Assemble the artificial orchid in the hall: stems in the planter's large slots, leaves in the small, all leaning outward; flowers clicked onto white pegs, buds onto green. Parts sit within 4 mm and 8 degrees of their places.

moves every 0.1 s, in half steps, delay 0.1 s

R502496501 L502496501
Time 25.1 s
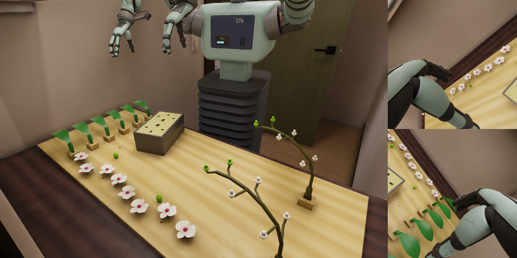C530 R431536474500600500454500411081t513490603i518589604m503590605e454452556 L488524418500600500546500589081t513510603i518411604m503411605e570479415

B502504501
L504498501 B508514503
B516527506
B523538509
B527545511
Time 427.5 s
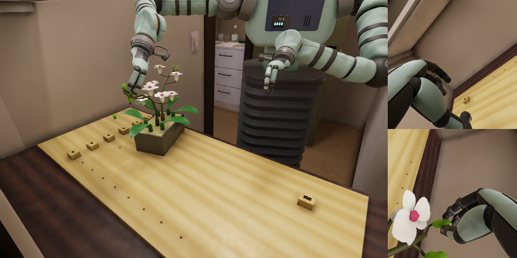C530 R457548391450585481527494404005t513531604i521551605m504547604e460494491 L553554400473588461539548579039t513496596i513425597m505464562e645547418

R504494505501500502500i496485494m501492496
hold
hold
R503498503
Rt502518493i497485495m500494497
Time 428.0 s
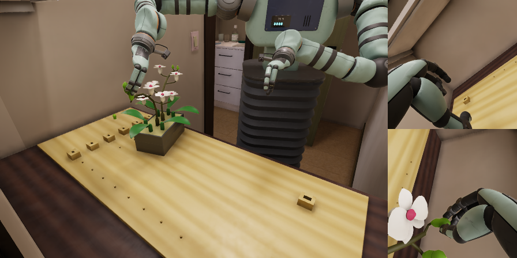C530 R457547391450584481527494404005t514531604i520552606m505545604e460493492 L553554400473588460539548579039t513496596i513425597m505464562e645547418

R502498506t500508497i499493498m500498499
Rt499500500i500499500m500501500
R502500506t500499500i500500499m500501500
Rt500498500i499501499m500502500
Rt500497500i499501499m500502500
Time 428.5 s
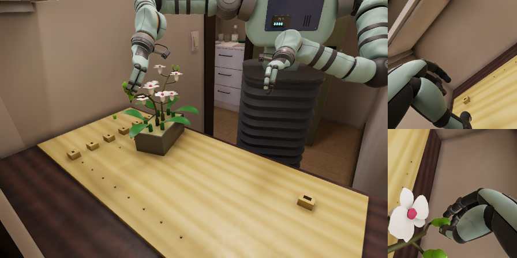C530 R457547392450584481527494404008t514530604i521555606m505546604e460493492 L553554400473588460539548579039t513496596i513425597m505464562e645547418

Rt500495500i499502500m500504500
Rt499490501i499508500m500514501
Rt499490500i499510499m501518500
Rt499492500m501518500
Ri500501500m501506500
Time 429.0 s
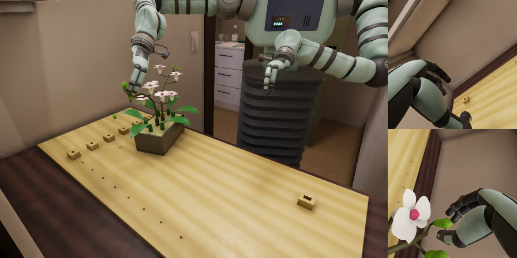C530 R457547392450584481527495404029t513521604i519563605m505561605e460493492 L553554400473588460539548579039t513496596i513425597m505464562e645547418

Ri501497501m500499501
Rm500496501
R502484501i500498500
R504466499
R488458508501496498500
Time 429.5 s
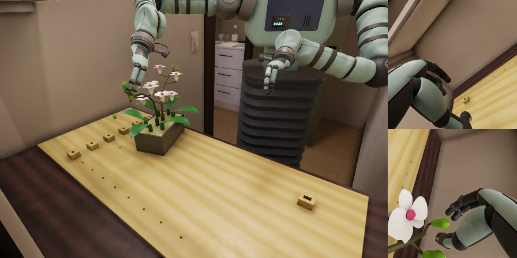C530 R457545392450585481527495404032t513518604i520562606m505562605e460492492 L553554400473588460539548579039t513496596i513425597m505464562e645547418

R464458519505488494500
R442476537506482492500
R427500556507478490500
R427516571505474490500
R435526579504472491500
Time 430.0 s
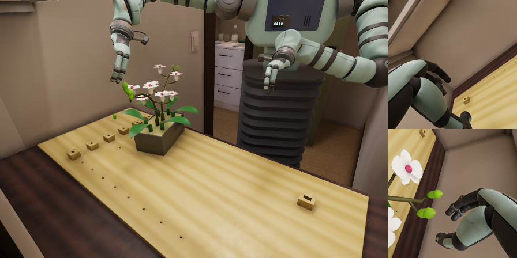C530 R443541401459589479540497409032t513518604i520562605m505562605e461480498 L553554400473588461539548579039t513496596i513425597m505464562e645547418

R457522567500474494500
R478514548499480496500
R492512536499484496500e500508515
R495512535499486496500e496530524
R491512542501486498500e497538532
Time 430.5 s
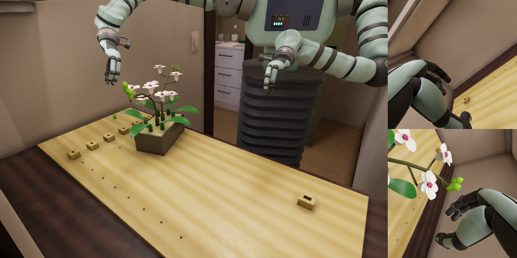C530 R434547415469591472558494418032t513518604i520562605m505562605e463477504 L553554400473588460539548579039t513496596i513425597m505464562e645547418

R488520560501480496500e498552544
R489526578497472497500e497578555
R494532587497466497500e505594561
R502534587497464497500e509594547
R509536581497464497500e515584537
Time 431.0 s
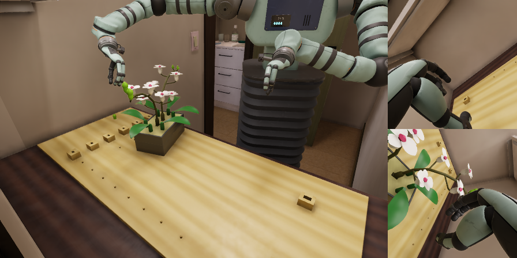C530 R431554433479591464575491435032t513518604i520562605m505562605e463494517 L553554400473588460539548579039t513496596i513425597m505464562e645547418

R515534573498462499500e518576526
R519536567498462501500e518570518
R522536562496462501500e515558510
R523538558496462499500e516552504
R524538554496462501500e516554498
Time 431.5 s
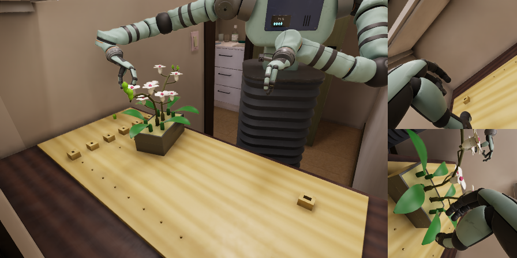C530 R435565453494589456593489465032t513518604i520562605m505562605e467513525 L553554400473588461539548579039t513496596i513425597m505464562e645547418

R526540549497462503500e512540497
R529542544497462503500e507524496
R528542538497462503500
R526542534497462503500
R525546528497462505500
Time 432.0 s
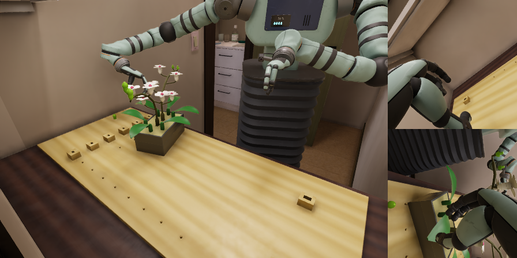C530 R442577466508587452600491500032t513518604i520562605m505562605e471523525 L553554400473588460539548579039t513496596i513425597m505464562e645547418

R524548524497462505500
R521548521497462505500
R519550515498464507500
R515548508498466507500
R513544502498468507500
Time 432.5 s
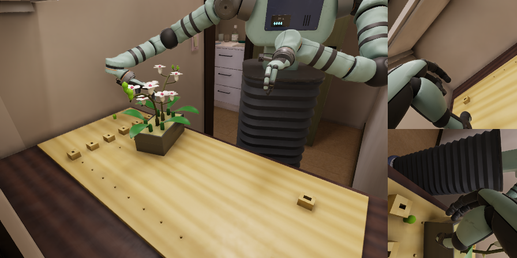C530 R447591471521587454594496535032t513518604i520562605m505562605e472529521 L553554400473588460539548579039t513496596i513425597m505464562e645547418

R509536502498472507500
R506530500497478505500
R504524499499488504500
R502520501501496502500
R502510501
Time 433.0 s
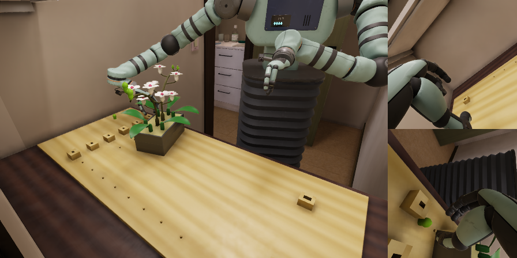C530 R449601471526587457585500553032t513518604i520562605m505562605e474535514 L553554400473588460539548579039t513496596i513425597m505464562e645547418

hold
hold
R502506501
R502516501
R502522499
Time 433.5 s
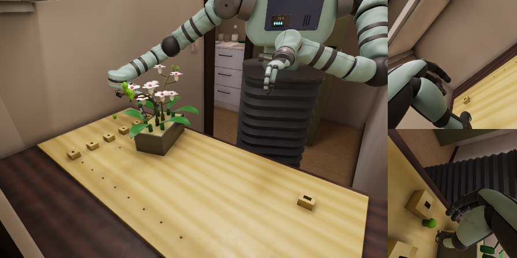C530 R449604472526587458585500553032t513518604i520562605m505562605e474537512 L553554400473588460539548579039t513496596i513425597m505464562e645547418

R502522499
R504518501
R505514503
R502506501
hold
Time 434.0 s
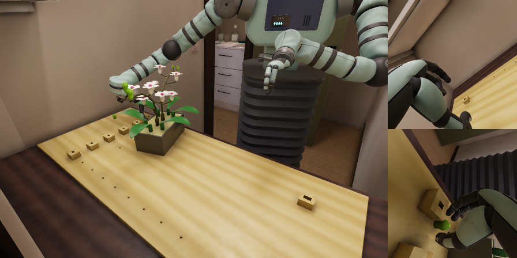C530 R449610471526587458585500553032t513518604i520562605m505562605e476540508 L553554400473588460539548579039t513496596i513425597m505464562e645547418

hold
Rt500501501i500497500m500497500
Rt500504501i500495500m500495500
Rt500504500i500495500m500495500
Rt500505500i500495500m500495500
Rt500505500i500495500m500495500
Ri500495500m500495500
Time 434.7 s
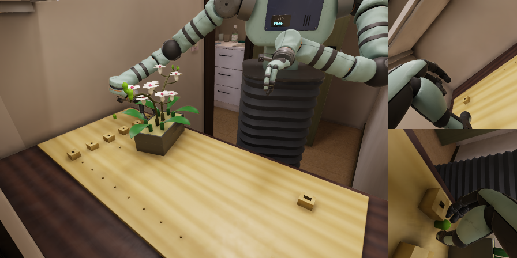C530 R449610471526587458585500553023t513521605i520557605m505557605e476540508 L553554400473588460539548579039t513496596i513425597m505464562e645547418

Rt500504500i500494500m500495500
Rt500505500i500494500m500495500
Rt500505500i500494500m500495500
Rt500501500i500500499m500495500
Rt500500499i500500499m500494500
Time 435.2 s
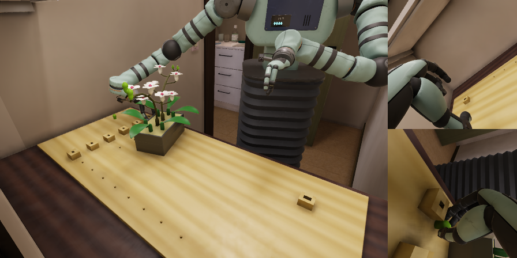C530 R449610471526587458585500553012t513526605i520550606m505549606e476540508 L553554400473588460539548579039t513496596i513425597m505464562e645547418

Rt500506498i500495499m500499499
Rt501512497i499493499m500498498
Rt501510498i499494499m500499498
R502496501t501510498
R502492501i499494498m500496498
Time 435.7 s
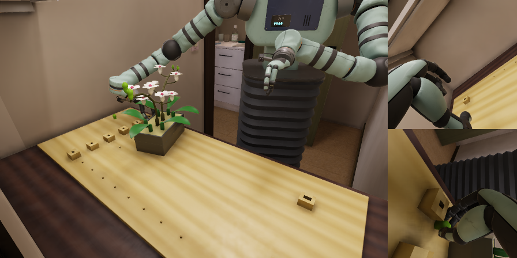C530 R449610471526587458585500553009t512527605i520549606m505548605e476540508 L553554400473588460539548579039t513496596i513425597m505464562e645547418

R502488501
R502482501
R502478501
R502476501
R502478501
